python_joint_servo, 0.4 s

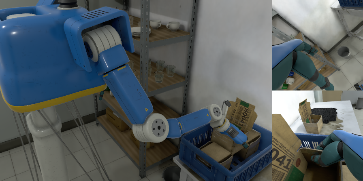R joints 11 29 -10 76 -11 -56 132, 626 -447 72, 71 11 -70, -4 -98 -19, 0, tips 15 38 124, 21 50 126, 4 53 124. L joints -44 12 -29 143 -17 -64 18, 268 148 130, 0 0 -100, -100 0 0, 96, tips 15 12 123, 21 -106 124, 4 -106 125. Torso joints 766. Base. Camera -234 -914 771, 47 75 -46, 84 -53 0
right.servo_j([0.196, 0.509, -0.166, 1.332, -0.189, -0.969, 2.300])
right.gripper.move(0.000)
right.move_thumb(0.015, 0.038, 0.124)
right.move_index(0.021, 0.050, 0.126)
right.move_middle(0.004, 0.053, 0.124)
left.servo_j([-0.763, 0.209, -0.498, 2.503, -0.299, -1.113, 0.306])
left.gripper.move(0.096)
left.move_thumb(0.015, 0.012, 0.123)
left.move_index(0.021, -0.106, 0.124)
left.move_middle(0.004, -0.106, 0.125)
torso.move(0.766)
base.move(0.000, 0.000, 0.000)

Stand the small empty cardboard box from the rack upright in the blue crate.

right.servo_j([0.228, 0.455, -0.178, 1.146, -0.274, -0.832, 2.369])
right.move_thumb(0.019, 0.051, 0.119)
right.move_index(0.020, 0.045, 0.123)
right.move_middle(0.004, 0.049, 0.122)
